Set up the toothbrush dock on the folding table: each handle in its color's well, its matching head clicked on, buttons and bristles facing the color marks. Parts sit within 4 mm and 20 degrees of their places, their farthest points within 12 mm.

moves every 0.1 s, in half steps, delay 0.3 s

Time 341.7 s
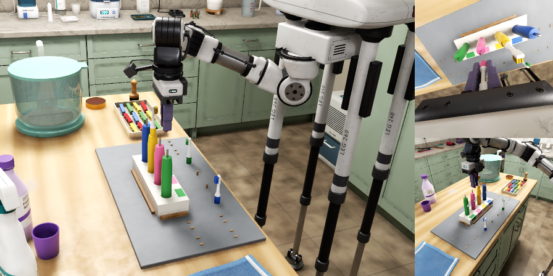C527 R485621499500600501466499594014e492589586

hold
R499510503
R497522505498502501500
R497526503
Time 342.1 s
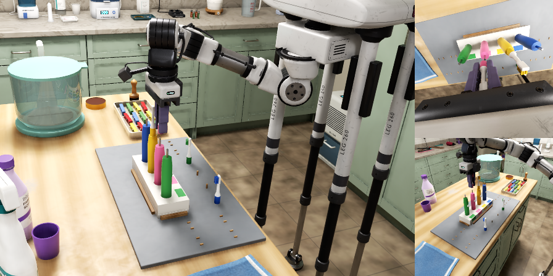C527 R483621497500600501458499591014e492590583

R498524501
R500524500
R500526500
R500526500
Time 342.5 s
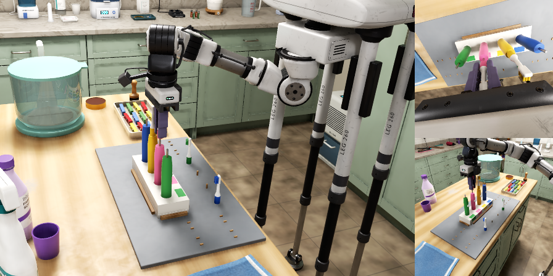C527 R482625498499600500459500591014e492592585

R500528500e499502503
R500524500e502494506
R498520501e502494506
Re501498504
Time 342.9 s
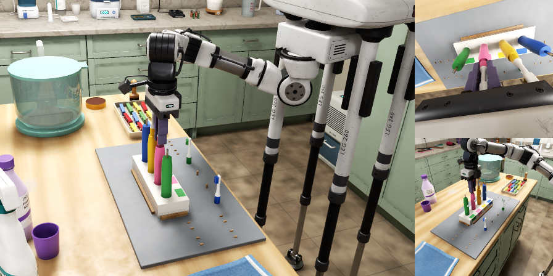C527 R483630498499600499459500591014e491594586

R498518501
R498504501
R500492500
R500490500
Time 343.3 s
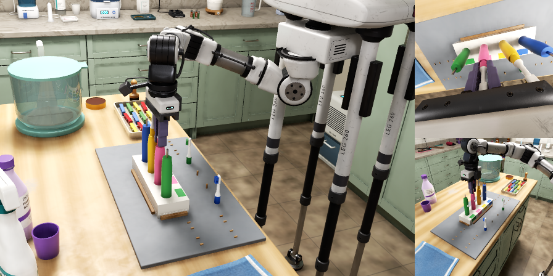C527 R483631498499600499459500591014e492592587

hold
hold
hold
R500504500
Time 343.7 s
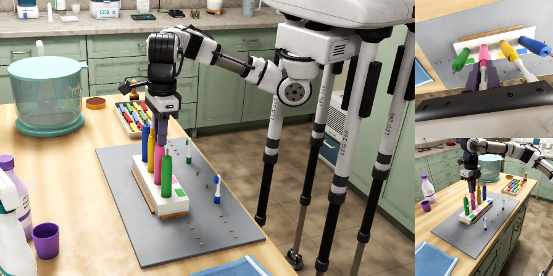C527 R482630498499600500459500591014e492591586

R500508500
R500508500
hold
hold
R500500500500500500518
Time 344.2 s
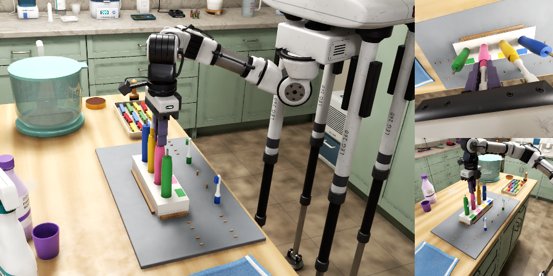C527 R482630498499600500459500591014e492591587

hold
hold
hold
hold
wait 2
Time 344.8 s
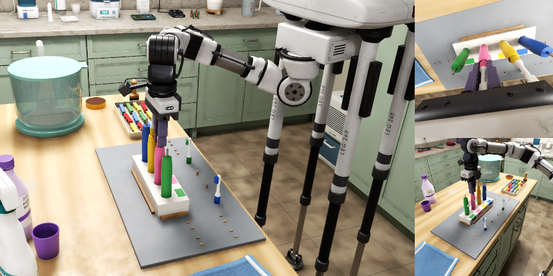C527 R482631498499600500459500591014e492592587

hold
R521494508
R544486513
R571486513
R590496505
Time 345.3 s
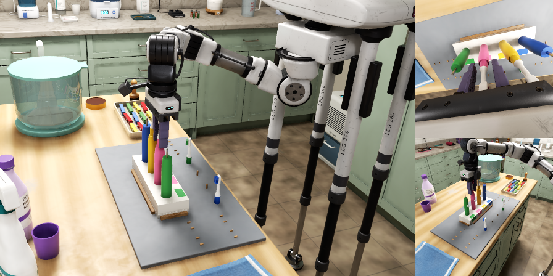C527 R482631498499600500459500591032e492592587

R593514490500502500500
R588534474
R583552470501502497500
R575560472501502497500
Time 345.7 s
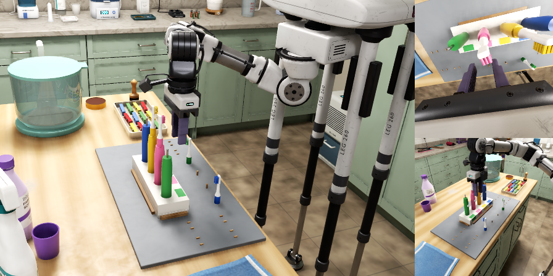C527 R496629500499600500459500591032e493589589

R563556480
R547548489
R526530496
hold
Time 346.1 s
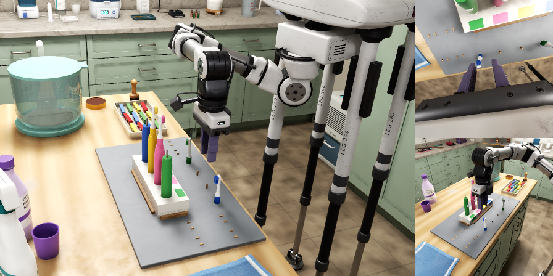C527 R514638495499600500461500592032e492590582

hold
hold
R498500501500502500500
R500504500
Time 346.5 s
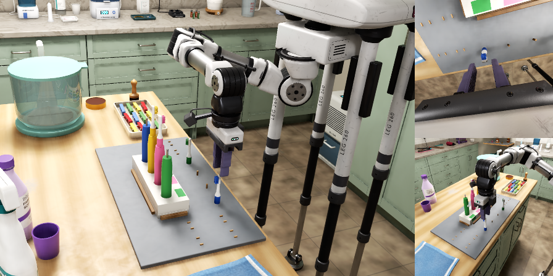C527 R520645493499600500461500592032e492591579

R500526500500500500500
R498554501500498500500e489532499
R498580501500498500500
R501592502500498500500
R500576500
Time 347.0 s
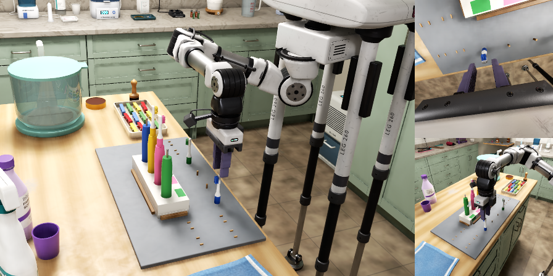C527 R520647493499600500461500592032e492592579

R500550500
R498526501
hold
hold
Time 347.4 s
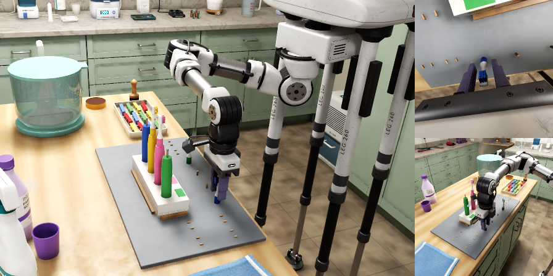C527 R520664493500600500460500592032e489601579

hold
R500498500500500500468
hold
hold
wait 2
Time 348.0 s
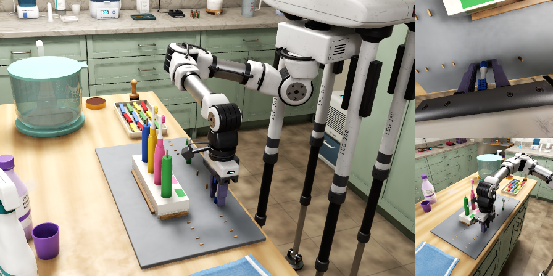C527 R520667493499600500460500592032e489602579

hold
hold
hold
R500484500500498500500
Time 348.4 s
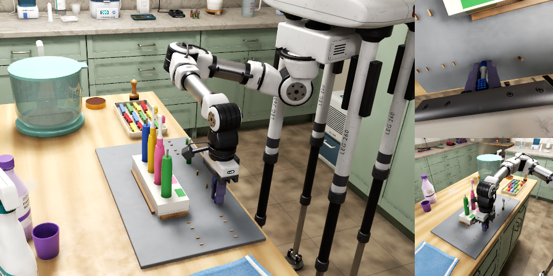C527 R520667493499600500460500592014e489602579

R500462500500496500500
R501438502500488500500
R499422504500476500500
R493416511502458499500
R483420518502442499500e502490518
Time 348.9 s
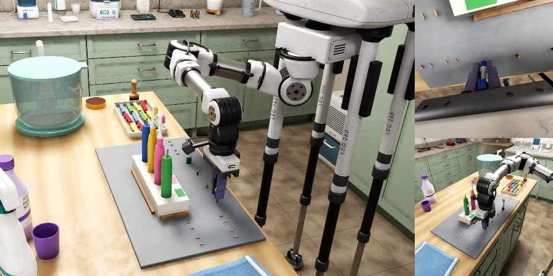C527 R520662493499600500458500591014e489600579

R472434525500430500500
R466448532500424500500
R463456535500422500500
R459460536500424500500e502494539
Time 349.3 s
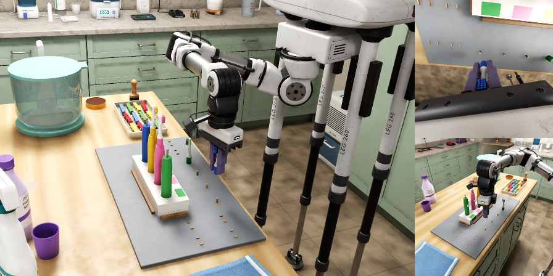C527 R517645496500600500430500571014e491595582

R459464536501424502500e507482542
R460464538501422502500e506486540
R460466538503422501500e509482541
R457468537502422499500e508488537
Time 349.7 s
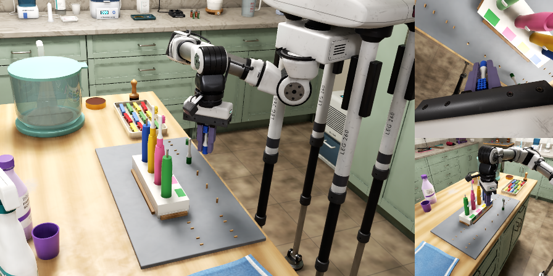C527 R509635504500600500403500523014e490596590

R456470535500422500500e510484539
R456472535500422500500e509490535
R456474535501422502500e513482534
R455476531501422502500e509490529
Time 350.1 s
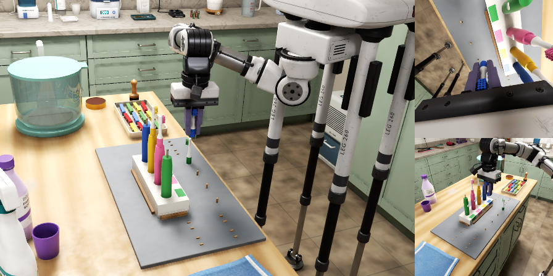C527 R500628512500600500406500466014e492593598

R453478530500422500500e507494523
R452482528500422500500e509492520
R449486524500422500500e504498513
R448490521501422502500e506492511
